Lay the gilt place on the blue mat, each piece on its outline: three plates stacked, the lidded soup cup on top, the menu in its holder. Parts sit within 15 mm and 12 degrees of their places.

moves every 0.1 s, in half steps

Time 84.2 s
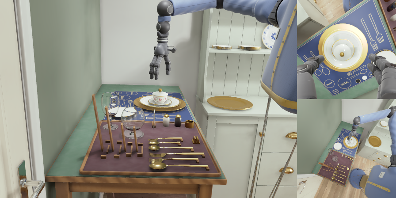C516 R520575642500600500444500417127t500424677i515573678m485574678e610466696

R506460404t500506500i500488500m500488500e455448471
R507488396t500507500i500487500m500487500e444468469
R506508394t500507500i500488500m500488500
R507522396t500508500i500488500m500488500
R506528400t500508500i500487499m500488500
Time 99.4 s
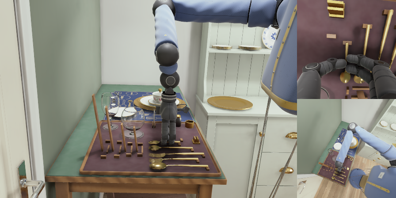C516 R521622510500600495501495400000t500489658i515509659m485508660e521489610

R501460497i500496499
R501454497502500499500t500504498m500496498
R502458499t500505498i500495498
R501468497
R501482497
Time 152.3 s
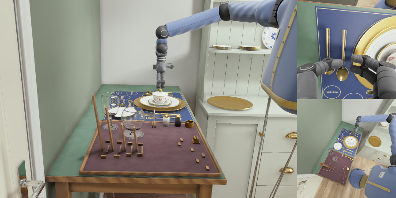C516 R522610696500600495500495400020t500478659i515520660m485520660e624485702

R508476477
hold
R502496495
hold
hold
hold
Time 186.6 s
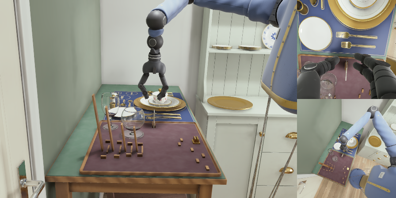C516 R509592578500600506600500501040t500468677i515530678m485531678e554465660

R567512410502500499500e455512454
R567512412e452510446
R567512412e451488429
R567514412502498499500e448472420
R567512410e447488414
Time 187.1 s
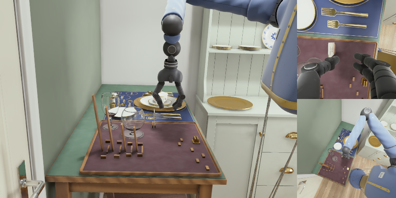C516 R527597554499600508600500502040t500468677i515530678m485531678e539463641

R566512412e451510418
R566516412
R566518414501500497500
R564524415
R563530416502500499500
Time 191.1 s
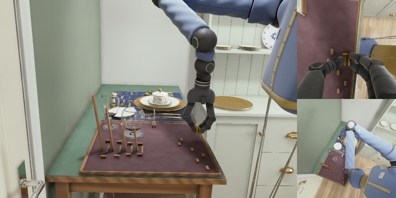C516 R553607518499599511600500502012t500484676i515518678m485519678e518473596

hold
hold
hold
R498482510
R487468527
R471466555
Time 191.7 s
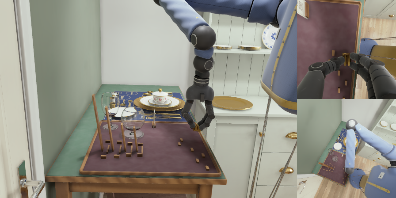C516 R552604521500599511600500502012t500484676i515518678m485519678e519470600

R457474580500502500500
R449484592
R448492595e551484619
R448496593e554486610
R448498593e557494606
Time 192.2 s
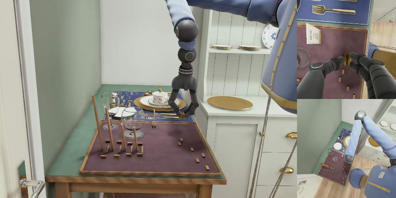C516 R538601546500599510600500501012t500484676i515518678m485519678e532465630

R448502593e558500599
R448502595e560500592
R448502595e561500585
R448504595e560500577
R449504592
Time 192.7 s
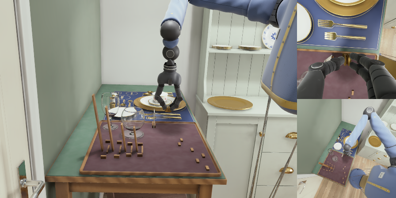C516 R524602573500599510600500501012t500484676i515518678m485519678e549464654

R448502593
R448502593
R449502592e546504548
R448502595t500507498m500493498e544502543
R448502593e539506538
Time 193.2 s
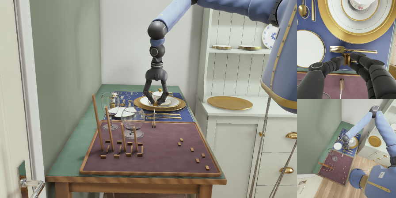C516 R510604600500599511600500501012t500484676i515518678m485519678e562465668

R446504596501502502500e539510536
R448502595e535508531
R449502592e524510521
R448502593e520506518
R448502593e518518518
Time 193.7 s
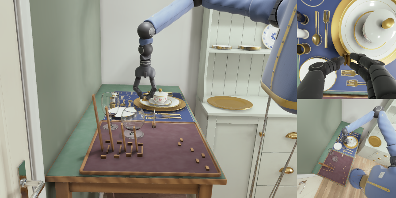C516 R496605626500599510600500500012t500484677i515518678m485519678e570467675

R446502596e517538521
R449502597e511538515
R448502595
R448502593
R448502593
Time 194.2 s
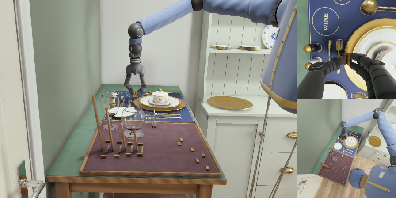C516 R481607654500599510600500501012t500484677i515518678m485519678e573473678

R448502593
R448502595e473512481
R448502593e473528483
R445500592e468546481
R449506592501502502500
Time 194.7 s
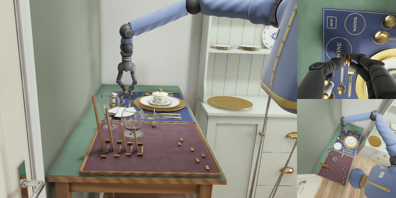C516 R467609681500599510600500500012t500484677i515518678m485519678e567479674

R449506590
R448510589
R448512584
R458520571e434572434
R471530551e439582436
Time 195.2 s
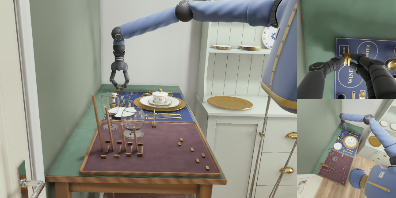C516 R454613706500600510600500500012t500484677i515518678m485519678e553490662

R487530525
R497522503
R504510494
R506502493
R504500494
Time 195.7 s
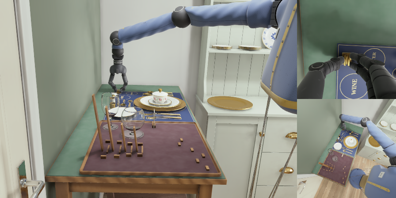C516 R452618709500599511600500500012t500483677i515518678m485519678e549497658

hold
hold
R503496497
hold
hold
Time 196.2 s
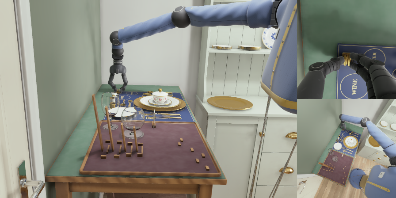C516 R451618710500599511600500500012t500484677i515518678m485519678e549497658

hold
R505494496
hold
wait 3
R507498495t500504498i500497499m500497498
R506502493500502500500t500499500i500499500m500499500
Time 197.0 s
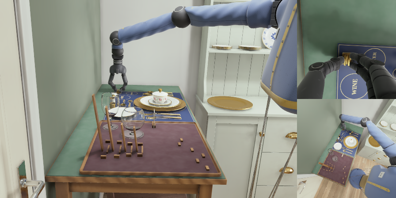C516 R451618709500599511600501500013t500483677i515518678m485519678e549497658

Rt500498500i500502500m500502500
R504494494t500497500i500503500m500503500
R505476496t500497500i500505500m500504500
R506452493500498500500t500491500i500508500m500508500
R511428474t500484500i500515500m500515500
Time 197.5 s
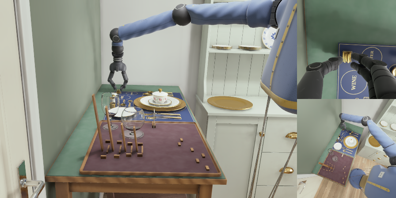C516 R452612708499599511600501500026t500476677i515524678m485525678e551493660

R514412451500500500500t500477499i500522500m500522500
R520418429500508500500t500474499i500526500m500526500
R524436410499514498500t500473500i500528500m500528500
R523456398499520498500t500473500i500528500m500528500
R523468393497524499500t500473500i500529500m500526500
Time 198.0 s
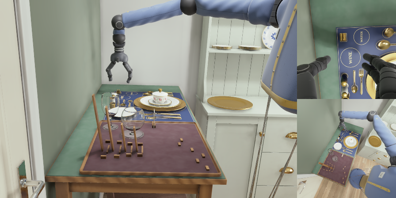C516 R456595686500599511599502488103t500437677i515562679m485563679e560479669

R524478391497528497500t500482500i500519500m500519500e498488496
R526482390497530497500t500487499i500511499e490474487
R525486388497528499500t500493499m500504499e488484487
R525488388496530500500e488486487
R526490390496530500500t500499500e484482483
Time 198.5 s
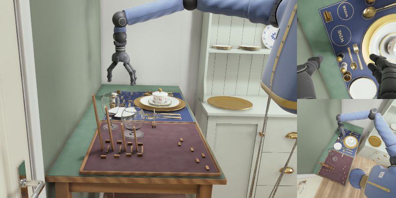C516 R462592657502600508592501462135t500420676i515578678m485577678e562472669

R525488388497530499500e484488483
R525490388497530499500e482496482
R524492386496532500500e479482476
R524490391496532500500e476484473
R524488391497532499500e478500479
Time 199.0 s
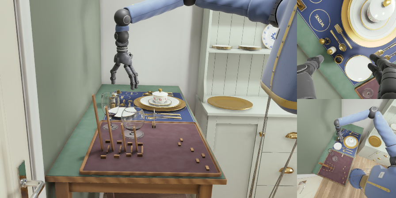C516 R467589627503600506577501437134t500421677i515578678m485577678e558466665

R525490388498530501500e477494475
R523490389496530502500e474480468
R524490391496530502500e474490469
R525488388498532501500e473504470
R525490392498530501500e470512469
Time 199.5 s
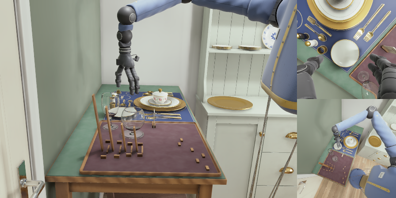C516 R473587597503600504556501417134t500421677i515578678m485577678e552463657

R524490391498530501500e469492461
R525490392498530501500e468478453
R525490388498530501500e464490450
R525490388498530501500e466502455
R526492390498530501500
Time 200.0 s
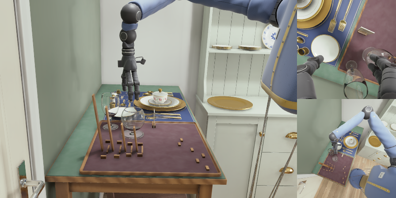C516 R479586568502600502530501405134t500421677i515578678m485577678e543460645

R524492391498528501500
R524494391499526503500e465506445
R525498388499526503500e465480430
R524502395498526501500e465486430
R518508417498520501500e472506449
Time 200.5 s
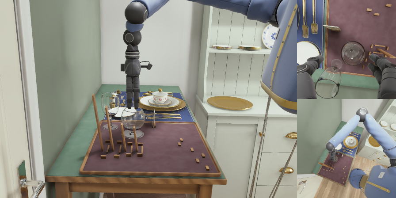C516 R484586539501600501506501400134t500421677i515578678m485577678e532458627

R513516447498514501500
R507512475
hold
hold
hold
